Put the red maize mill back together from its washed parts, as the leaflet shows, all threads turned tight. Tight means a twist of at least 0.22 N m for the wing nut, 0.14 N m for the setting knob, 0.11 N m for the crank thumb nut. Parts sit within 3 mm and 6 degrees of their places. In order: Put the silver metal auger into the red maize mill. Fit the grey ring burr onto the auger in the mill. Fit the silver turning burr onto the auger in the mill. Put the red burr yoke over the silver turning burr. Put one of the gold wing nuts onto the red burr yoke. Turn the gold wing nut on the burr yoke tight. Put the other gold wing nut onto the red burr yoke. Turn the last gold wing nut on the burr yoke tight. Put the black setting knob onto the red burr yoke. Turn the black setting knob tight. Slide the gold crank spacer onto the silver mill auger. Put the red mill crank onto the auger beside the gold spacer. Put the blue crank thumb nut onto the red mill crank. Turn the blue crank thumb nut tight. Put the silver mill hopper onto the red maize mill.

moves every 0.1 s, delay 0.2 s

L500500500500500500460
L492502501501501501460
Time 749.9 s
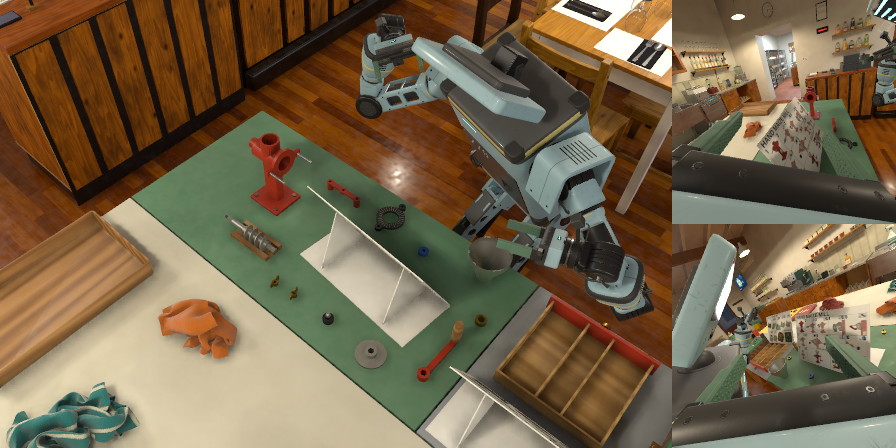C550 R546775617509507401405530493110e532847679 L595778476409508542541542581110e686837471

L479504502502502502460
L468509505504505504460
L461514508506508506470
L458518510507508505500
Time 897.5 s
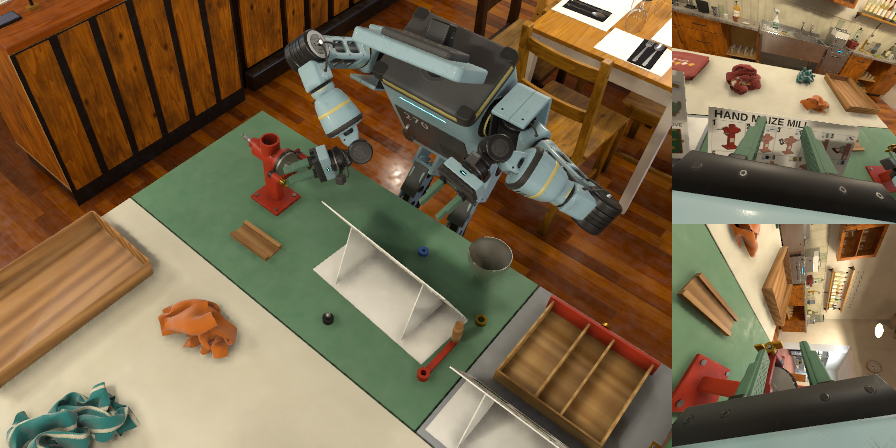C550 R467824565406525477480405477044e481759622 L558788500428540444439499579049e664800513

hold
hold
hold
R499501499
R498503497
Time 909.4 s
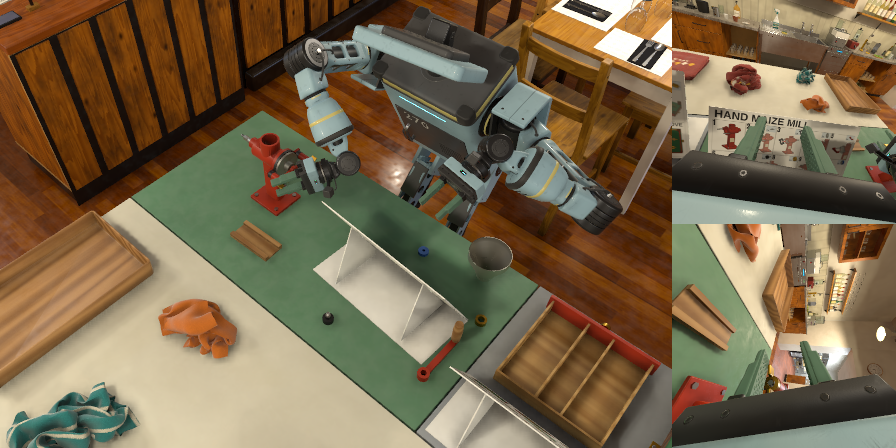C550 R458827555406525478480405476045e481764620 L558788500428540444439499579049e664800513

R500500501500500500500
hold
hold
R500501501
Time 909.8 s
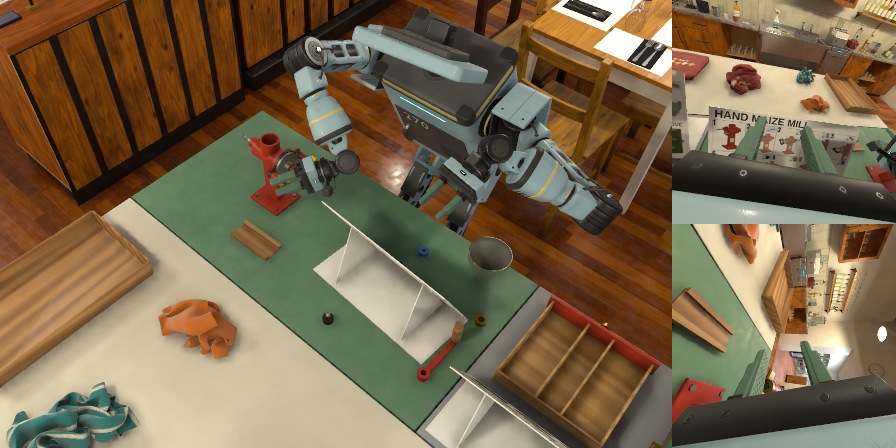C550 R458827555406526477480405477043e480764620 L558788500428540444439499579049e664800513

hold
hold
R500497501
R500494502
R500491503500501501500
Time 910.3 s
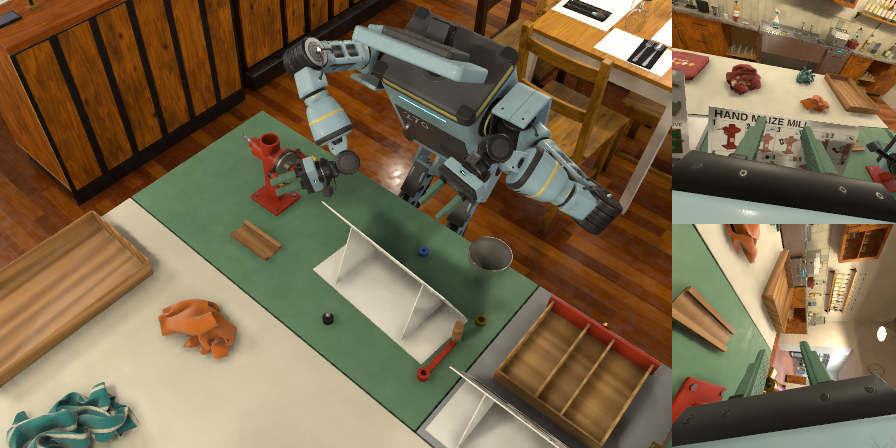C550 R458827555406526478480405476045e480764620 L558788500428540444439499579049e664800513

R500489503
R500489503
R500490503500500502507
hold
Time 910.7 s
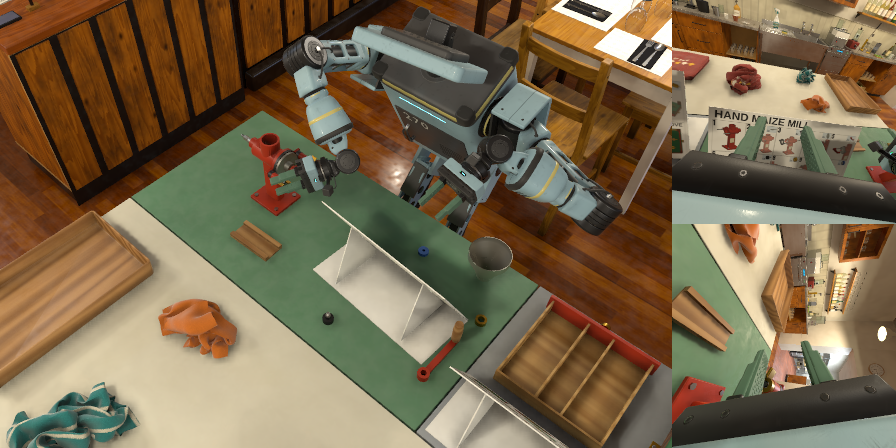C550 R458826555406526478479405477047e480763621 L558788499428540444439499579049e665800513

hold
R499492503501501501500
hold
hold
R500489505
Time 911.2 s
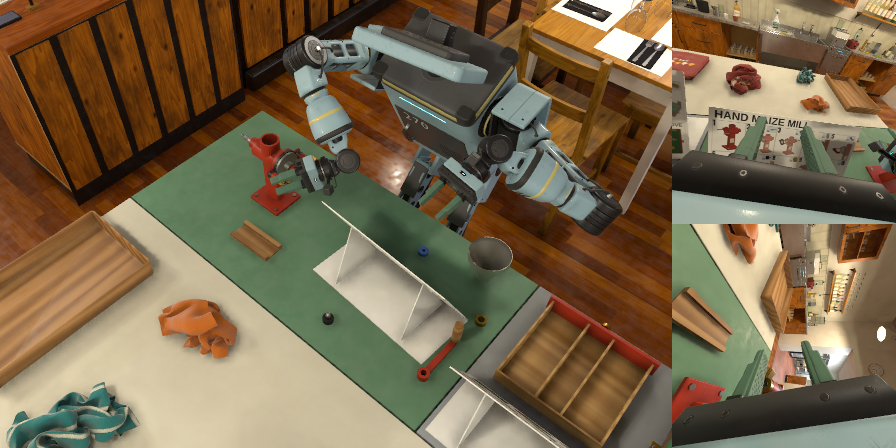C550 R458826555406526478479405477047e480763621 L558788499428540444439499579049e664800513

R500486506
R500486506
hold
hold
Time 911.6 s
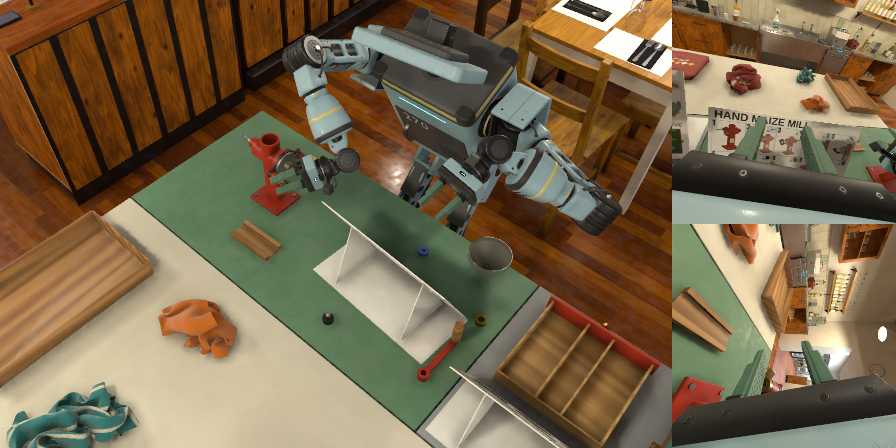C550 R458825555406526477479405477049e480762621 L558788499428541444439499579049e665800513

hold
R500485506
R500484507
R500484507
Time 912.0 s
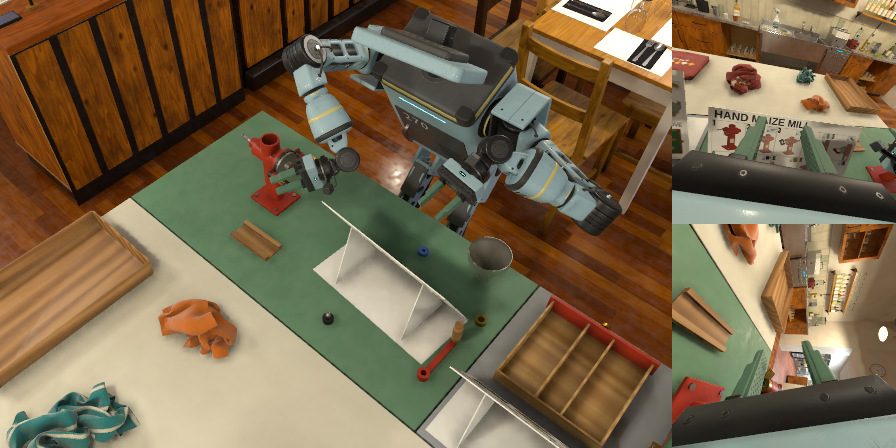C550 R458825555406526477479405477049e480762621 L558788499428540444439499579049e664800513

hold
hold
R498488509
hold
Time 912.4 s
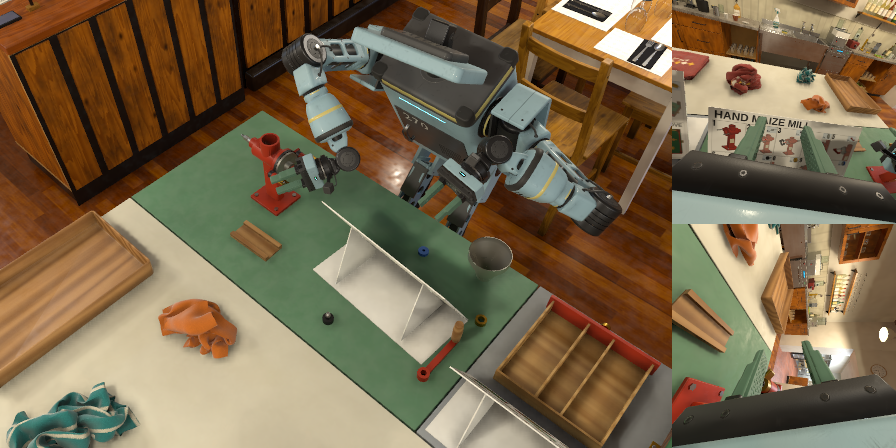C550 R459823554406526477479405478047e480761622 L558788499428540444439499579049e665800513

R497489510
hold
R497489511
hold
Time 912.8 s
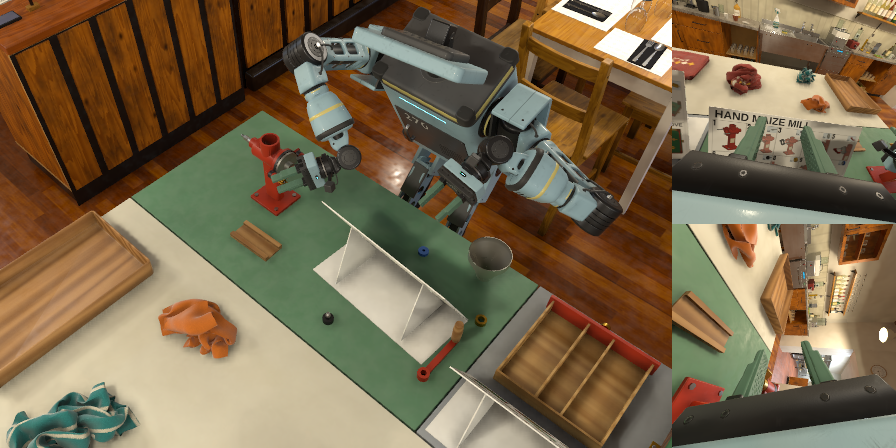C550 R460822554407526476479405478046e480760622 L558788499428541444439499579049e665800513

hold
hold
R501504502
R505512497
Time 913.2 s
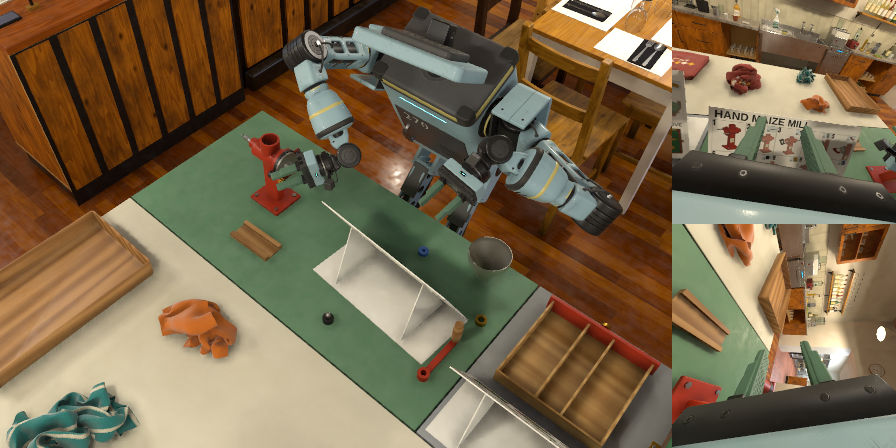C550 R459821555406526477480405478045e480760623 L558788499428540444439499579049e664800513

R512513497
R520513500
R523505511
R523503523
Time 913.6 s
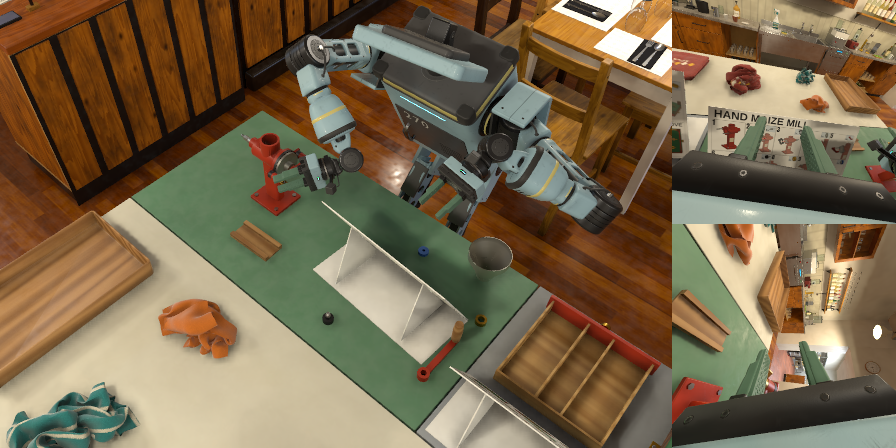C550 R462825555406525478480405476044e483764618 L558788500428540444439500579049e664800513

R514501527
R504499524e497491509
R497499517
R494500511
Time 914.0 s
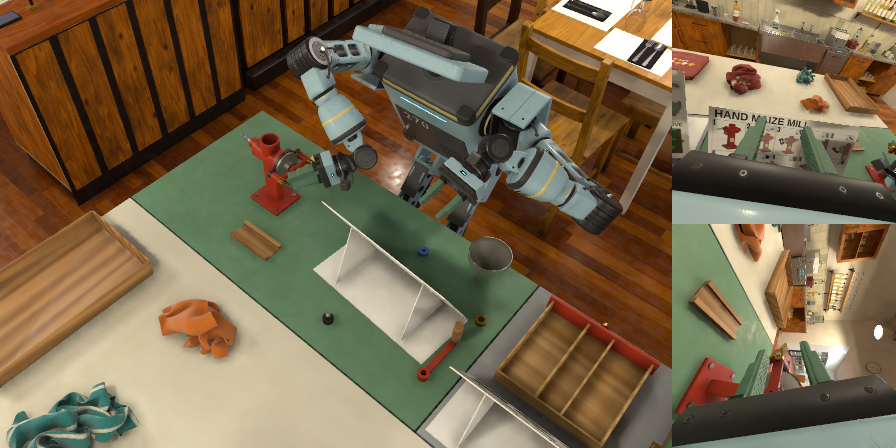C550 R470826564406525478480405476044e483761620 L558788500428540444439499579049e665800513

R495500505
hold
hold
hold
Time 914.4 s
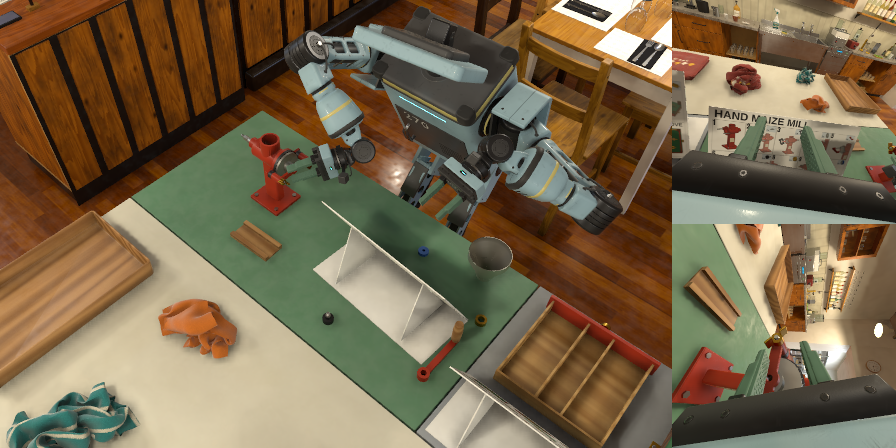C550 R469826568406525478480405476044e481760622 L558788500428540444439499579049e664800513

R497500497
R493501493
R493502493
R495502495
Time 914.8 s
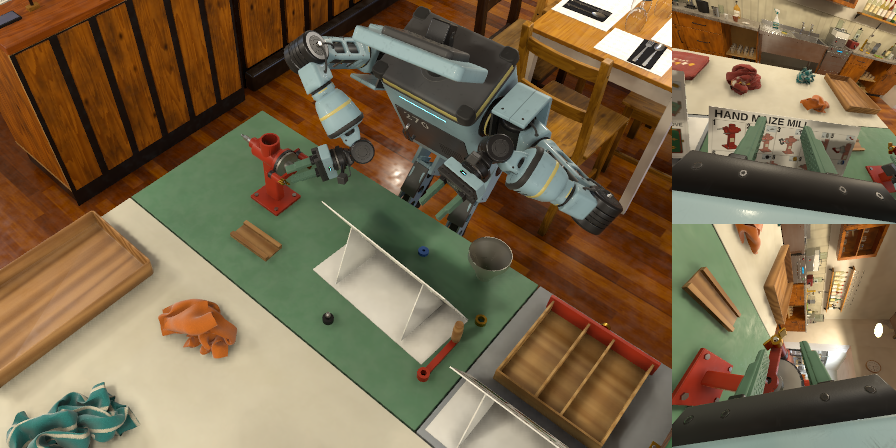C550 R467826566406525479480405476044e481761622 L558788500428540444439499579049e664800513

R493503494
R492504492
hold
R492505493
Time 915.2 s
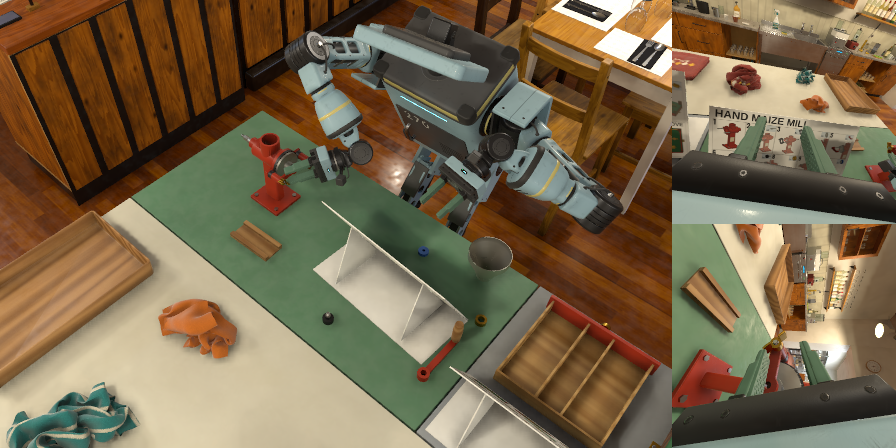C550 R467826566405525479480405475043e481761621 L559787500427540444439500579049e664800513

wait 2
R498502497
R504499501
R513495503
R521489502501499500500
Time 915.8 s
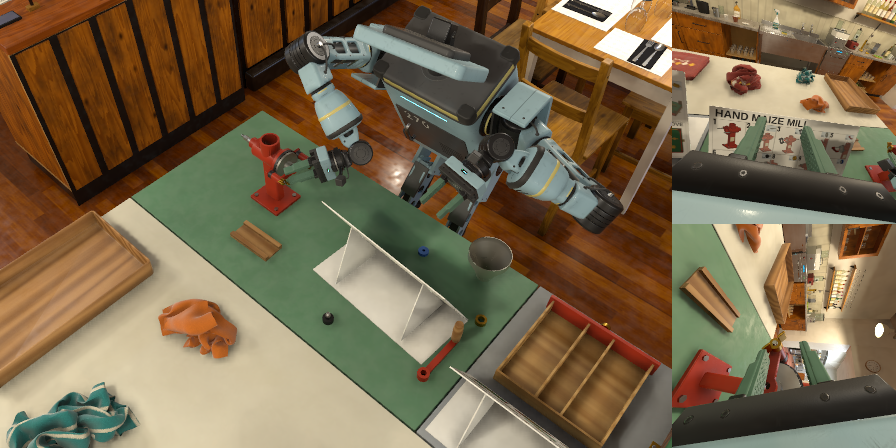C550 R467826566405525479480405475043e481761621 L558788500428540444439500579049e664800513

R518479498507497499500
R509472492512496498500
R497470488513496496500
R490471486512496493500
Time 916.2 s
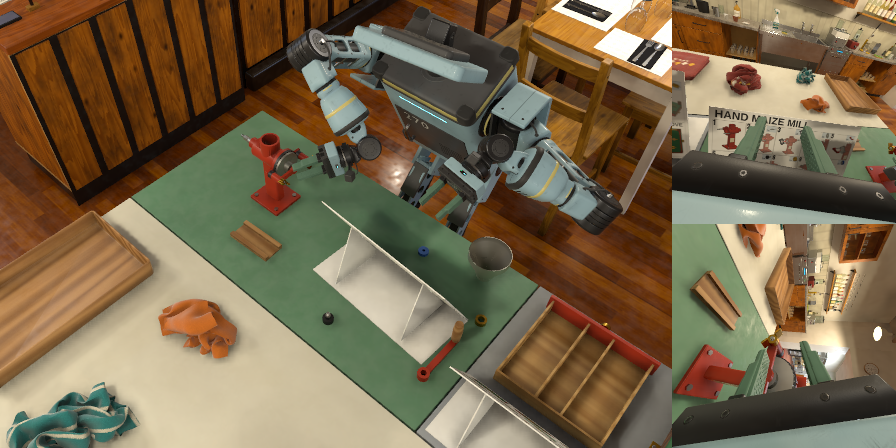C550 R474819565407528478480407468044e484755623 L558788500428540444439499579049e665800513

R482480486509495491500
R476490486506495489500e477507521
R468501488502496485500e469517524
R462509491499496482500e469518528
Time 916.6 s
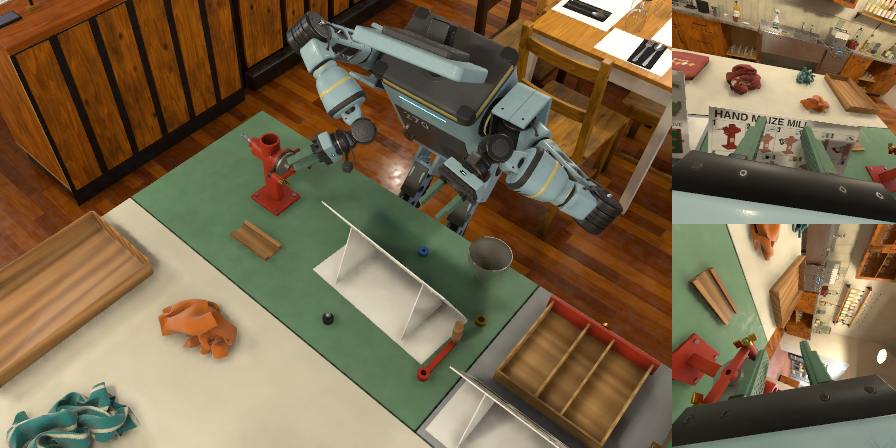C550 R468809559412542477473416452044e479752632 L558788500428540444439499579049e665800513

R462510497495496479500e470517534
R464508503492497477500e471517540
R468506512490498478500
R473504518490498479500
